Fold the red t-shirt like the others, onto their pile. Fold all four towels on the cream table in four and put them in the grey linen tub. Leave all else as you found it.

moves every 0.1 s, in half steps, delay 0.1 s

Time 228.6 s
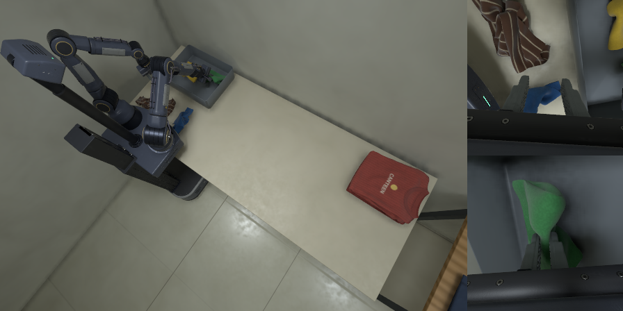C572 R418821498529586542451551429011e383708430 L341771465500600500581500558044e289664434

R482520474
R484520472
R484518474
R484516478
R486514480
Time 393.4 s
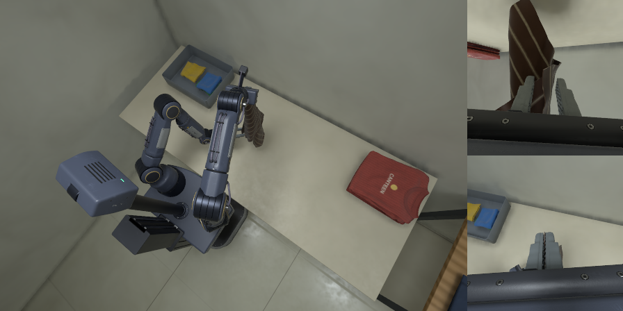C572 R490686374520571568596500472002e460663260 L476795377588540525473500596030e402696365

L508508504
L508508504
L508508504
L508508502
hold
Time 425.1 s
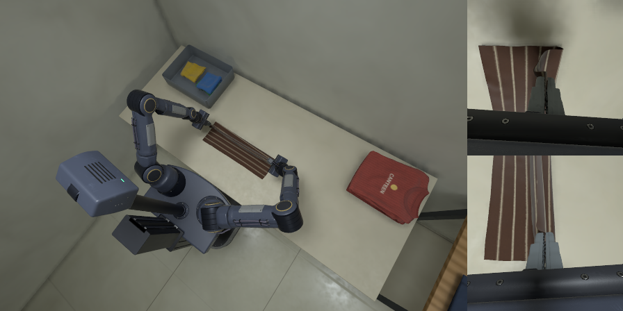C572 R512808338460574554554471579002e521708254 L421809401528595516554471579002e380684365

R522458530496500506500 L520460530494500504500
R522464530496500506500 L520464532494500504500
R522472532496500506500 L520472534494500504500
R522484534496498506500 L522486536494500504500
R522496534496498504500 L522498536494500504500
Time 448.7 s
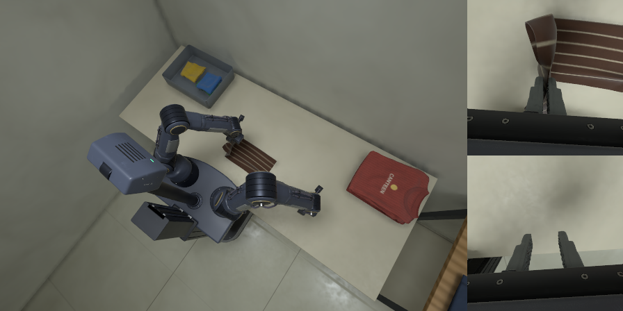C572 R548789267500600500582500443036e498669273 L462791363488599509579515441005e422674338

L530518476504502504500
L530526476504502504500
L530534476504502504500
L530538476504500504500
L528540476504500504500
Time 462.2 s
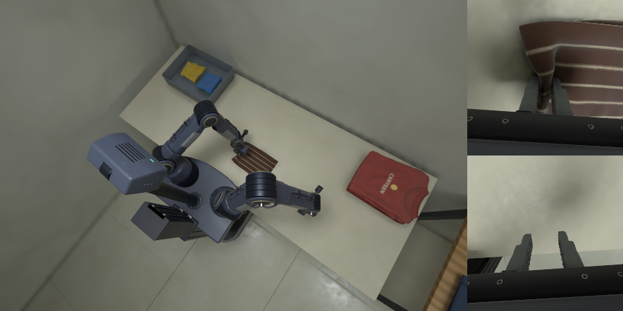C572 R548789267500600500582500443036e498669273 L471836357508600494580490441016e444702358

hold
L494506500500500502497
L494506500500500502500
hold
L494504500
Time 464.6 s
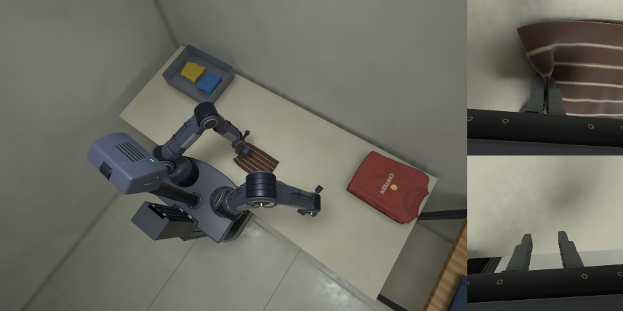C572 R548789267500600500582500443036e498669273 L474833355507600494580491441004e444701355

L522464484500502502500
L522464484500500502500
L522462484
L520462482
L520462482500498498500
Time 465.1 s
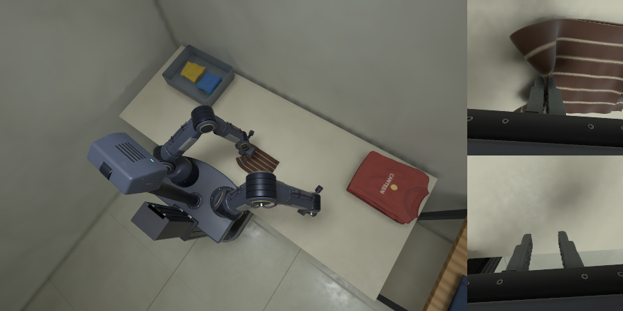C572 R548789267500600500582500443036e498669273 L480824350506600495581492441004e443695348

L520462484
L518462484500498500500
L518462484500498500500
L516464486500498500500
L514470488500498500500
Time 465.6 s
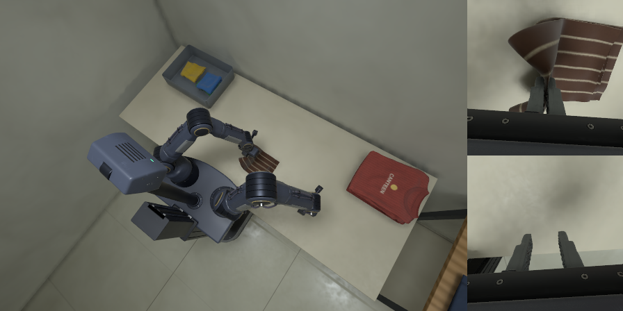C572 R548789267500600500582500443036e498669273 L486814346507600495582492443004e440689342

L510478492
L504488494
hold
hold
hold
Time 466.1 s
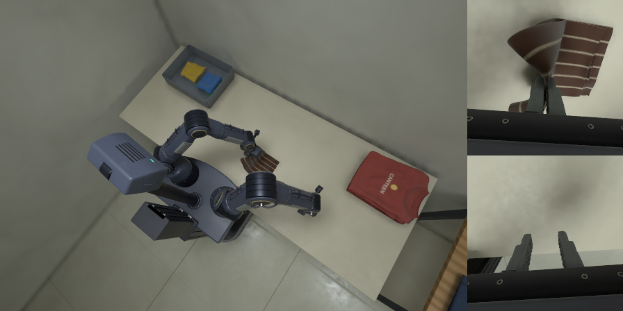C572 R548789267500600500582500443036e498669273 L488809344507600495582492444004e439687340

hold
L504494496
L510488492500498500500
L516482486
L518478484
L522476484500498500500
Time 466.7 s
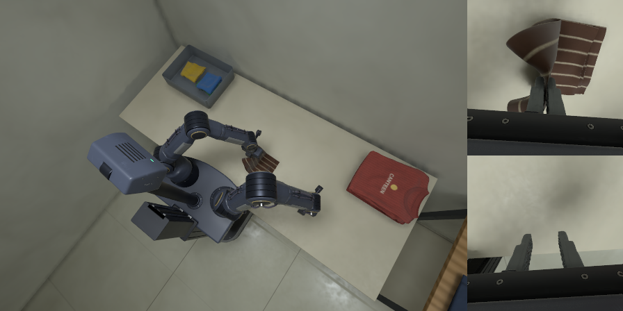C572 R548789267500600500582500443036e498669273 L491807342507600495583492444004e439687338

L524474484
L524470482500498500500
L526464480500496498500
L524462482500496498500
L522458484500496500500
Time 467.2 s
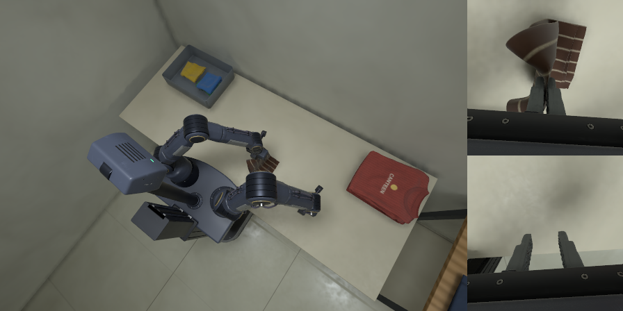C572 R548789267500600500582500443036e498669273 L498799337507600496584491446004e438686334

L516456488500494500500
L512452492500490500500
L506448498500486500500
L506446502498480500500
L506444504500478500500
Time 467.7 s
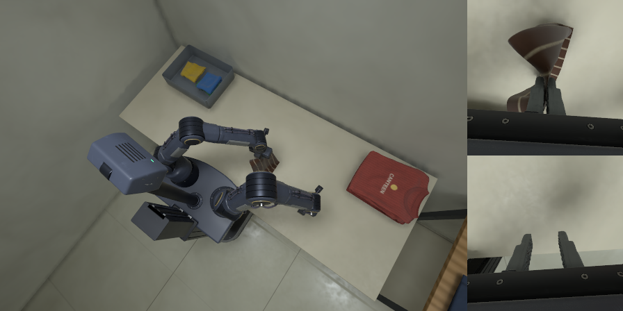C572 R548789267500600500582500443036e498669273 L502787335507600496589492454004e435682330

L506448508500478500500
L506458508500478500500
L506466510500478500500
L506476510500478498500
L504480510500478498500
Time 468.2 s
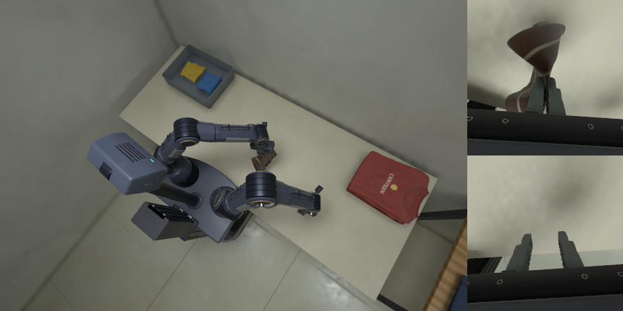C572 R548789267500600500582500443036e498669273 L504776338508600497596491473004e432679328

L500484512502478498500
L500484512502478498500
L498486512500478500500
L498486514500478500500
L498488516500478498500
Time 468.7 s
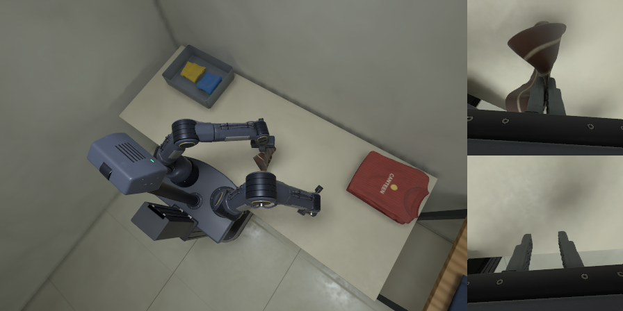C572 R548789267500600500582500443036e498669273 L505772341509600500599491493004e431679326

L496488516500478498500
L494488516500478498500
L494488518502478498500
L492490518502478500500
L490490518500478500500
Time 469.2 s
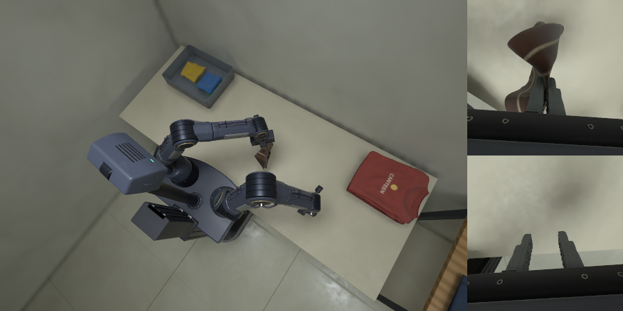C572 R548789267500600500582500443036e498669273 L505769346511599502598489514004e430678325

L490490520500478498500
L488492522500478498500
L488492522500478498500
L488492524500478500500
L486492524502478500500
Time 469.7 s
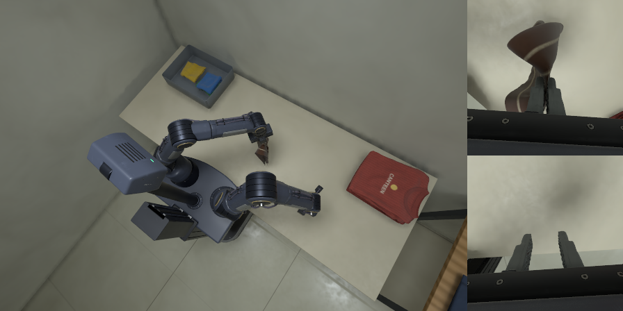C572 R548789267500600500582500443036e498669273 L503767351511599504594488533004e429677325

L484492526502478498500
L482492526500478498500
L482494528500478498500
L482496528500478500500
L482496528500480500500
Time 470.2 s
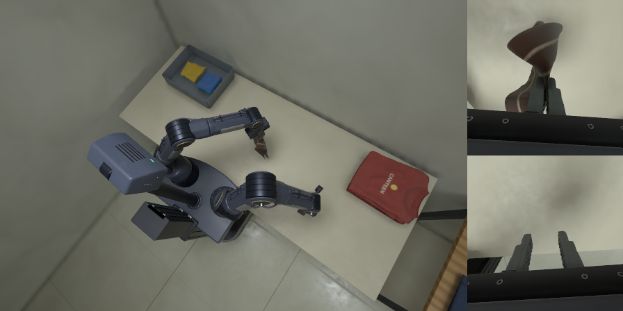C572 R548789267500600500582500443036e498669273 L499766359511599507585487551004e427676325

L482494526500480498500
L482496524502482498500
L482496522502484498500
L484498522500486500500
L486498520500488500500
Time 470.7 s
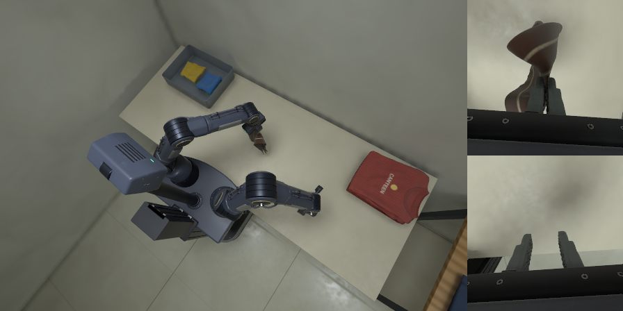C572 R548789267500600500582500443036e498669273 L495765365510599509575486565004e426675326

L488498516500488500500
L488498514500490498500
L490498512500492498500
L492498506
hold
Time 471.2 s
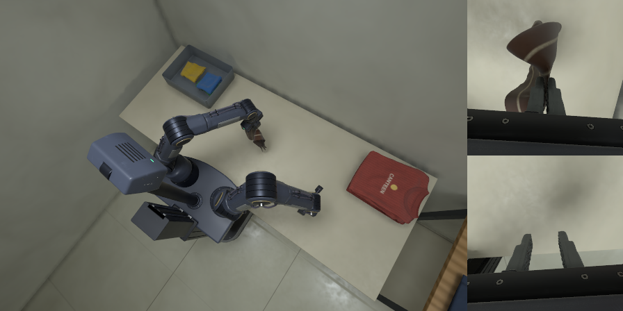C572 R548789267500600500582500443036e498669273 L493765369510599510569486571004e426675327

hold
hold
hold
hold
hold
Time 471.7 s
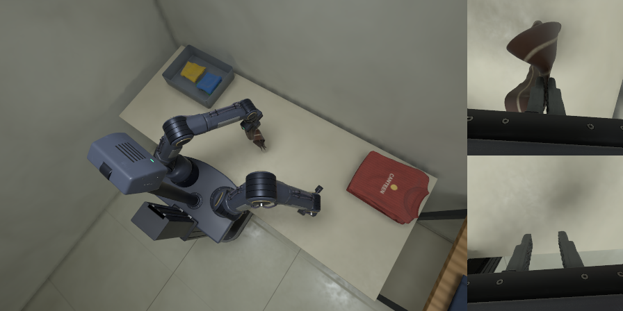C572 R548789267500600500582500443036e498669273 L493765369510599510569486571004e425675327

hold
hold
hold
hold
hold
hold
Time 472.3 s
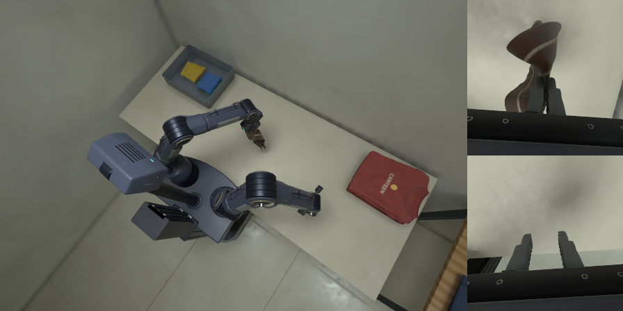C572 R548789267500600500582500443036e498669273 L493765369510599510569486571004e426675327

hold
hold
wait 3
L496494510502498500500
L494488522
L492482534502496498500
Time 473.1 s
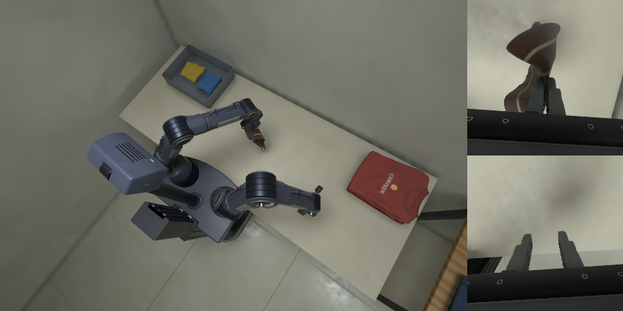C572 R548789267500600500582500443036e498669273 L493764371510599510569486571004e426675327

L490478544502494498500
L488474552502494498500
L488472558502494498500
L487470562504494498500
L487472562504494498500
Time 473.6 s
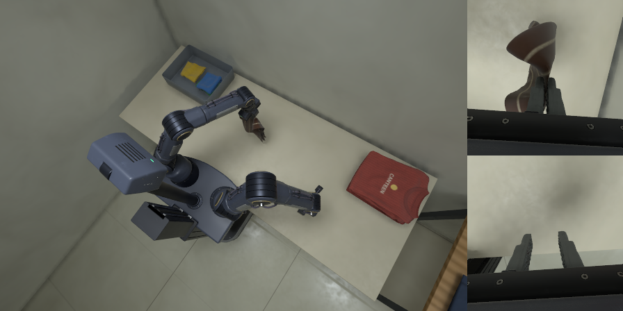C572 R548789267500600500582500443036e498669273 L491758384510599512565484574004e425675332

L487472564504492498500
L485474564504492498500
L485476564504494498500
L487476562504494498500
L487476564504494496500
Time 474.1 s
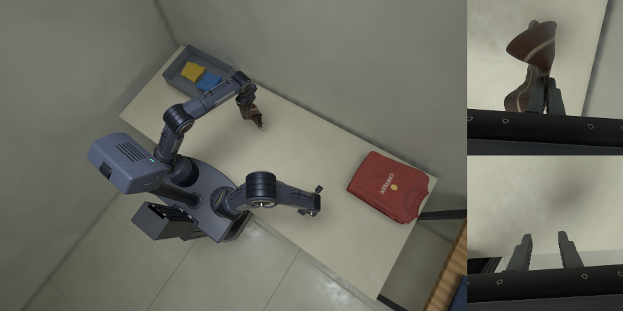C572 R548789267500600500582500443036e498669273 L488752401511598516560480577004e424676340

L487476566504496496500
L485478566506496494500
L485478566508498494500
L485478566508498494500
L485478568506498496500
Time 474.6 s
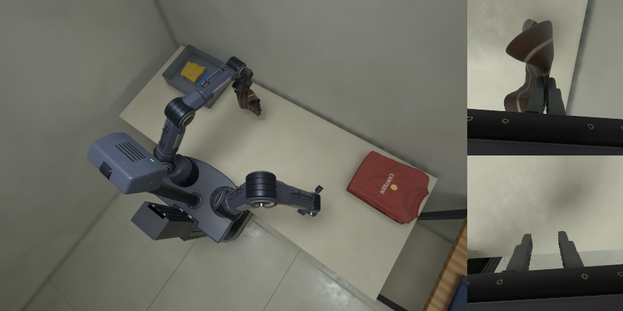C572 R548789267500600500582500443036e498669273 L485746419514597522557474578004e424678348

L485482566506498496500
L485482564506498494500
L486484556506498494500
L486486550506498496500
L490490538504498496500
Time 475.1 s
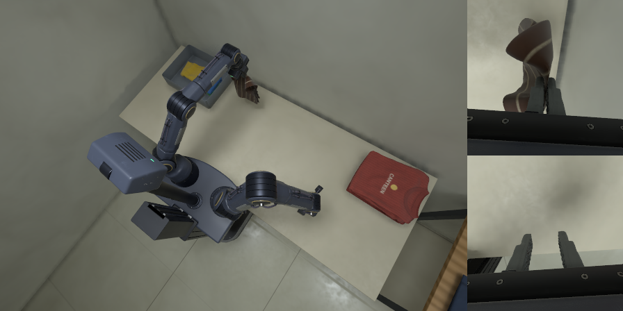C572 R548789267500600500582500443036e498669273 L482742436518595526554468578004e424682357

L492492528504498496500
L494494514
hold
L496498500
hold
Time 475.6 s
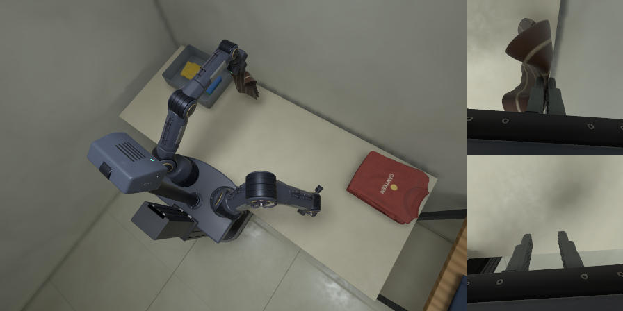C572 R548789267500600500582500443036e498669273 L481740441519594529553466578004e423684361

hold
hold
B501503500
B502509500
B503517500
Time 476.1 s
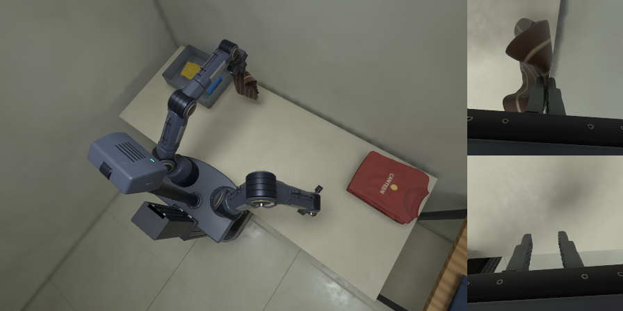C572 R548789268500600500582500443036e498669273 L480740442519594529553466578004e423684361

B504524500
B506532500
B507540500
B508547500
B509552500
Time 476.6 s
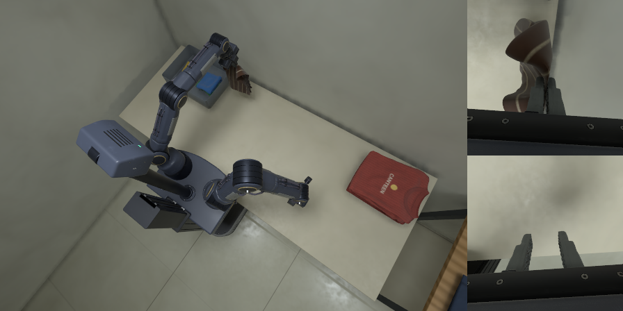C572 R536789280500600500582500443036e487669283 L468741454519594529553466578004e413684371

B511557500
B511561500
B512566501
B513570501
B513571500
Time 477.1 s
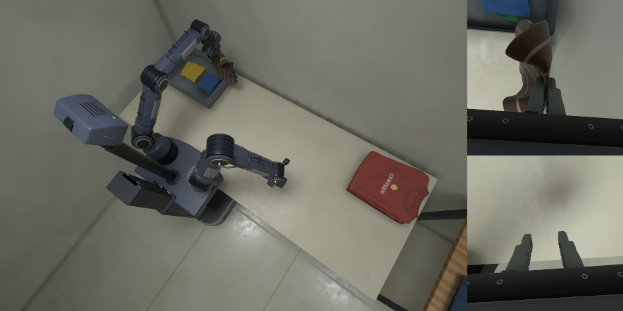C572 R512789303500600500582500443036e465669306 L445741477519594529553466578004e390684393

B513572500
B512570500
B513571500
L494498500500500500500 B512568500
B512565501
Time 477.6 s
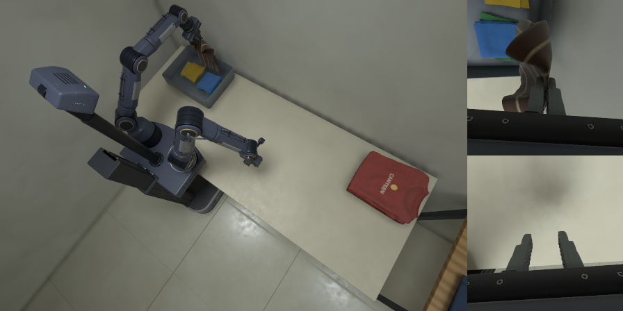C572 R485789330500600500582500443036e438669333 L417740504519594529553466578004e363684420

B511561500
B510555500
B509551500
B508545500
L500498498 B507538500
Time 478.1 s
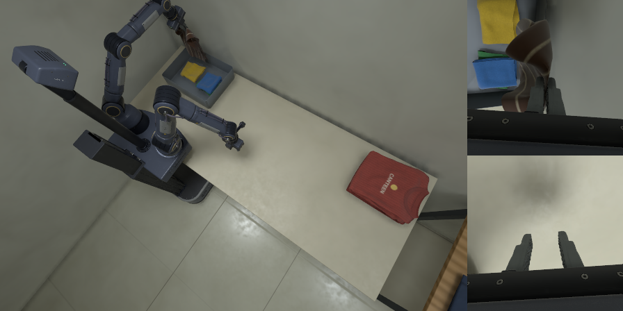C572 R463789352500600500582500443036e415669355 L395740526519594528553466578004e340683443

B506530500
B504523500
B502515500
B501507501
hold
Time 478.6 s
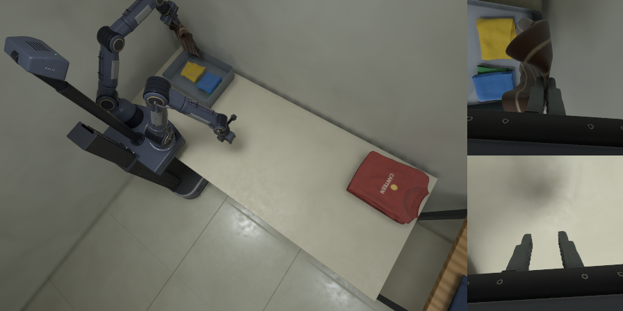C572 R453789361500600500582500443036e404669366 L385741535519594528553466578004e329684454

hold
hold
hold
hold
hold
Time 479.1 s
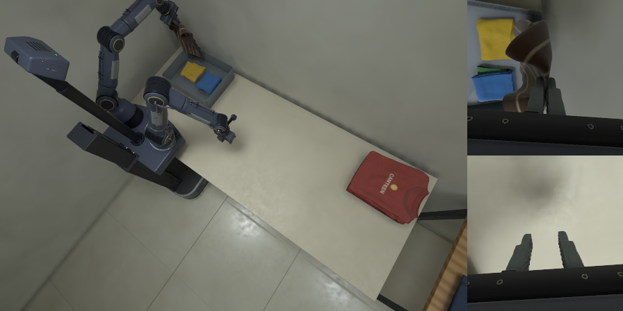C572 R453789361500600500582500443036e404669367 L385740535519594529553466578004e328684454

hold
hold
hold
hold
hold
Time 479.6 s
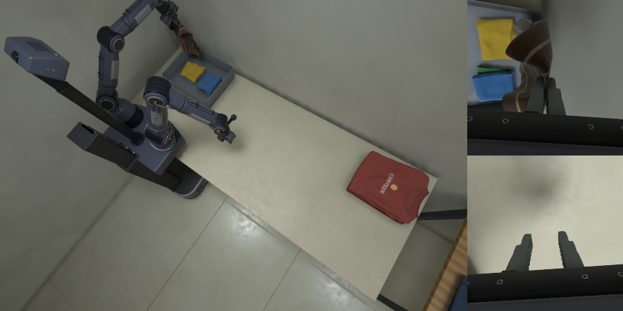C572 R453789361500600500582500443036e404669367 L385740535519594529553466578004e328684454

hold
hold
hold
hold
hold
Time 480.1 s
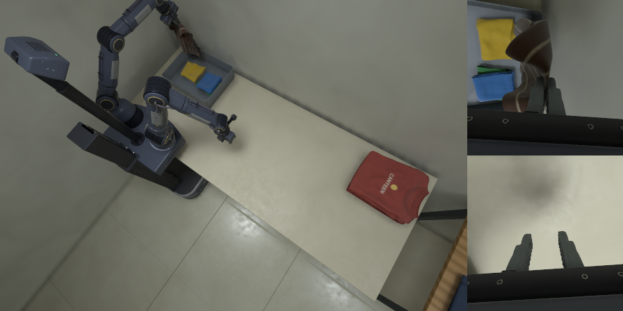C572 R453789361500600500582500443036e404669367 L385740535519594529553466578004e328684454

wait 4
L500504502
L502510504
L502514508
L504518510498500500500
L506520510
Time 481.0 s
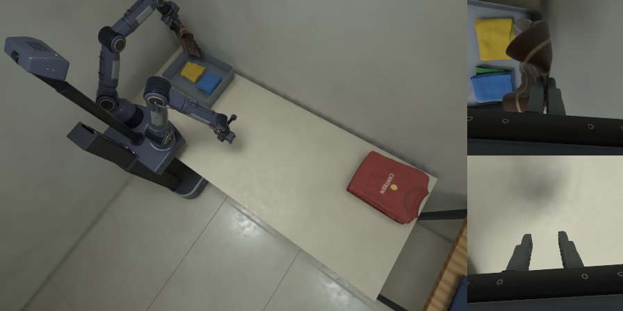C572 R453789361500600500582500443036e404669367 L386742536519594529553466578004e329685455

L506524510
L506526510498500500500
L506530512
L506534514498500502500
L506538512
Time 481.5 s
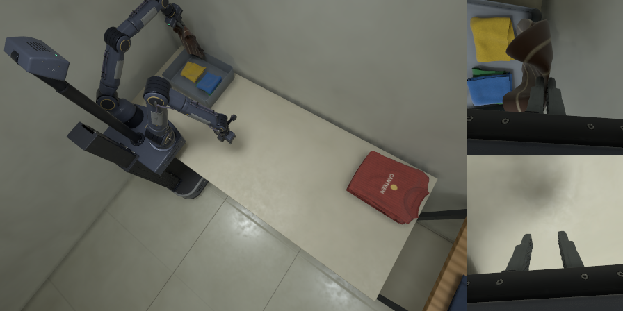C572 R453789361500600500582500443036e404669367 L388749539518595527553468578004e332690459

L504538510498500500500
L502540508498500500500
L502542506498500500500
L500542502498500500500
L498542500496500502500
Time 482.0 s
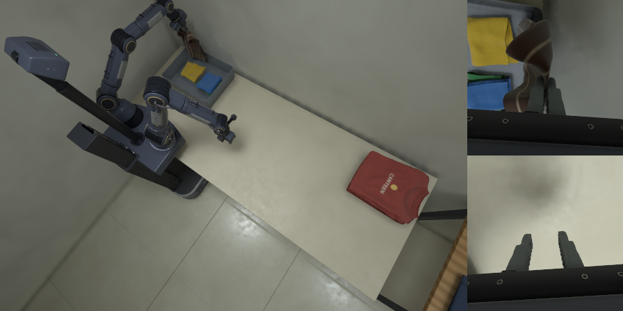C572 R453789361500600500582500443036e404669367 L390761542517595525554470579004e335696463

L498544500
L498544500498500502500
L496544498496500502500
L494540494496500502500
L490538488496500502500
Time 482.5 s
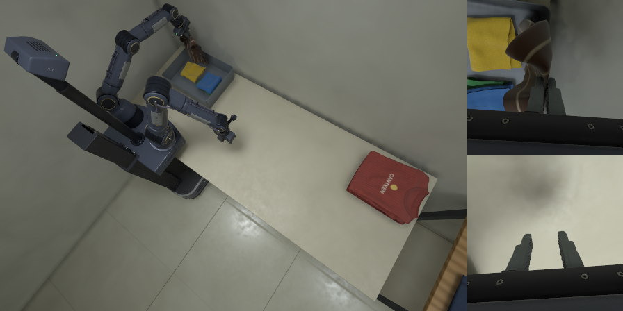C572 R453789361500600500582500443036e404669367 L390773542515596522554474580004e338701466

L486536480
L482532474496500502500
L478532468
L476534468496498504500
L478532470
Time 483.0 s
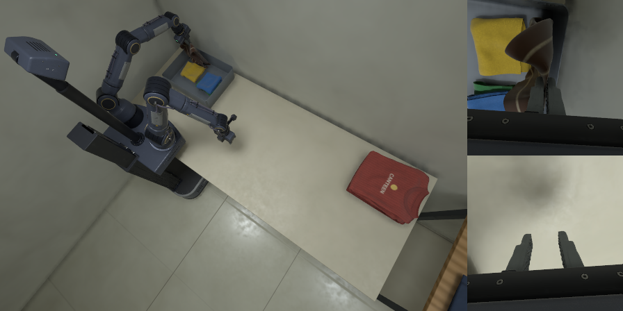C572 R453789361500600500582500443036e404669367 L387783537513597518555477580004e338700464

L478532472496500502500
L478530472
L480530474496500502500
L480530472
L480532472498500502500
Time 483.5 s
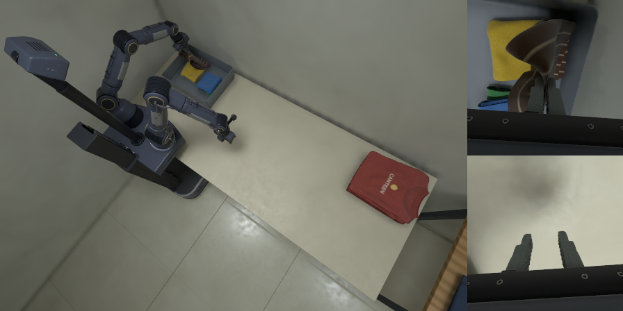C572 R453789361500600500582500443036e404669367 L382792530511598516555481581004e337697462

L480530470
L478530472498500502500
L478530472496500502500
L480530472
L480530472496500502500
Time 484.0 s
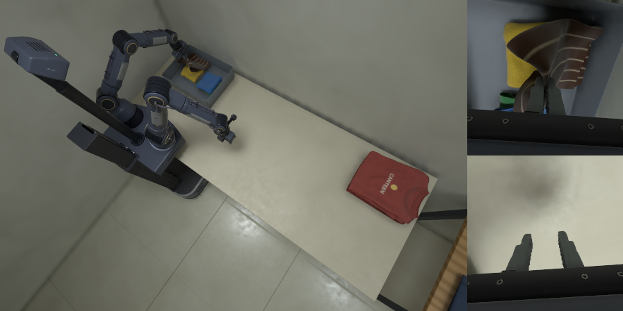C572 R453789361500600500582500443036e404669367 L377800522509599514556484581004e338696461

L480530470496500502500
L478532472496500502500
L480532472496500502500
L480532472494498504500
L480530472
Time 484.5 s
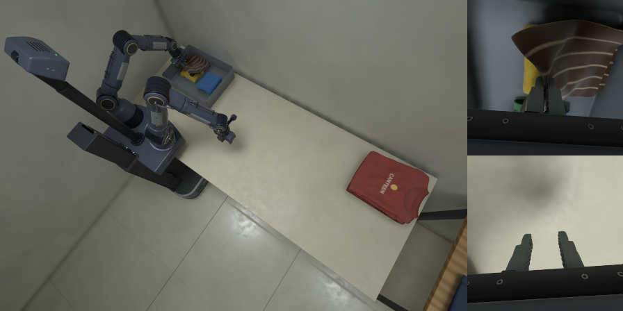C572 R453789361500600500582500443036e404669367 L372809515507599510556487582004e338696461

L480530472496500502500
L480528474494500502500
L480528476494500504500
L482526478494500504500
L484522480
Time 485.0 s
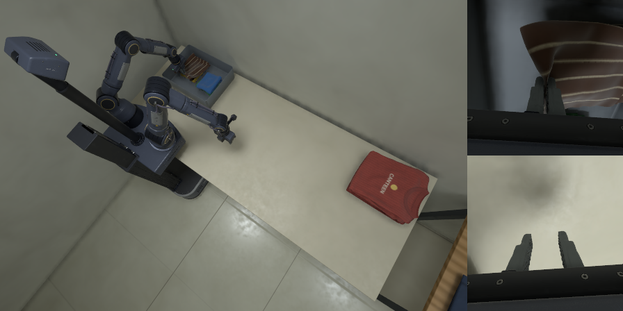C572 R453789361500600500582500443036e404669367 L367817508504600506556493583004e339699461

L486520480496500502500
L488518482496500502500
L488516484496500502500
L490512488498500502500
L492508490498500502500
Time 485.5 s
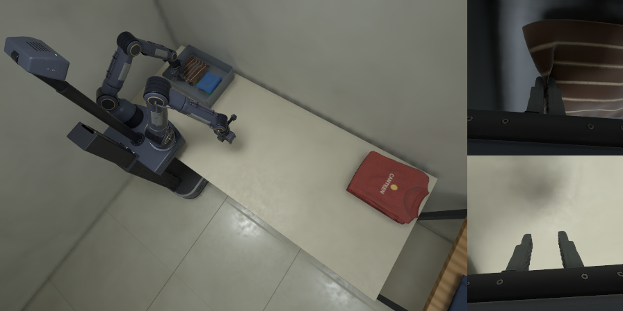C572 R453789361500600500582500443036e404669367 L364823503502600502556497583004e340701463

hold
L496500498
L498500500
hold
L498498500500500500534
L498498498
hold
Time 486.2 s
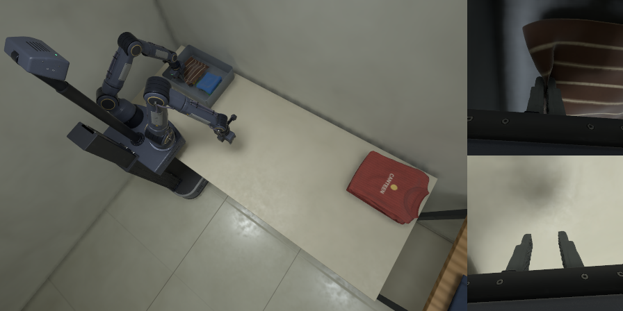C572 R453789361500600500582500443036e404669367 L363825502501600502556498583004e341701463

L496498496
hold
L494496494
L492494492
L492490488
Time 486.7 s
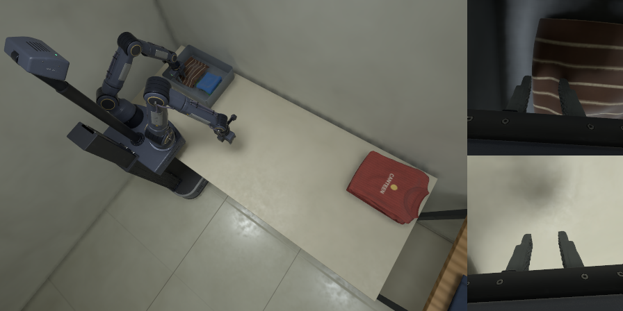C572 R453789361500600500582500443036e404669367 L363824501501600502556498583038e340701462

L490486488
L490478488498500500500
L490468490496500502500
L494452494
L498442498
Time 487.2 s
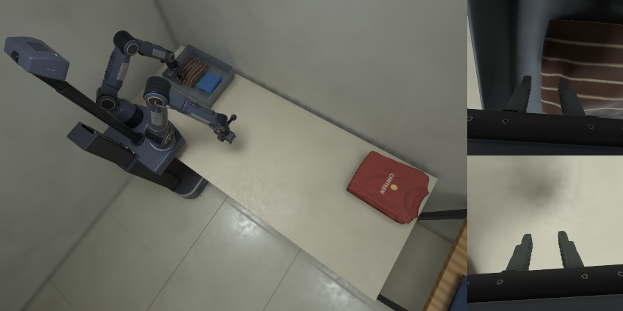C572 R453789361500600500582500443036e404669367 L361819499501600500556499583038e338696460

L498460500
L498484500
hold
hold
L498484500500504500540
